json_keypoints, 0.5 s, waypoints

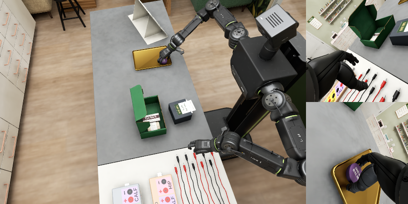R 441 -446 18, 8 -23 -97, 94 34 0, 58, tips 13 4 104, 20 75 105, 5 75 105, -8 34 55, -17 33 50. L 441 291 172, 8 -3 -100, -94 34 -9, 60, tips 12 -3 104, 20 -76 105, 5 -75 105, -8 -34 56, -18 -33 50. Base. Camera 679 547 1156, -6 -50 -86, -98 20 -4
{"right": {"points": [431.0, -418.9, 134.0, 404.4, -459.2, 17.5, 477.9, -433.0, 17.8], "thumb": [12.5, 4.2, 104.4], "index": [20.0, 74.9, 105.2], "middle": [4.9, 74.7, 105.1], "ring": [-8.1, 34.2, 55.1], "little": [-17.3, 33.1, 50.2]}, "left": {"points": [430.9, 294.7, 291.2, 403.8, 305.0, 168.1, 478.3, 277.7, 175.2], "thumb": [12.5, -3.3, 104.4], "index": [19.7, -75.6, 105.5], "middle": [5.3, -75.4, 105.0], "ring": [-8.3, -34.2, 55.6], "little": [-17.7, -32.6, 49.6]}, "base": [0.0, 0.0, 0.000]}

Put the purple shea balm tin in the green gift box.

{"right": {"points": [431.0, -418.8, 133.6, 415.1, -455.4, 17.1, 467.1, -436.8, 17.2], "thumb": [12.8, 22.9, 103.6], "index": [18.9, 63.1, 105.2], "middle": [4.8, 63.9, 104.3], "ring": [-8.0, 34.2, 50.7], "little": [-17.5, 33.1, 46.4]}, "left": {"points": [431.1, 294.6, 291.1, 403.8, 304.9, 168.0, 478.7, 277.4, 175.1], "thumb": [12.5, -3.2, 104.4], "index": [19.7, -75.5, 105.5], "middle": [5.2, -75.4, 104.8], "ring": [-8.3, -34.3, 55.8], "little": [-17.6, -32.6, 49.5]}}
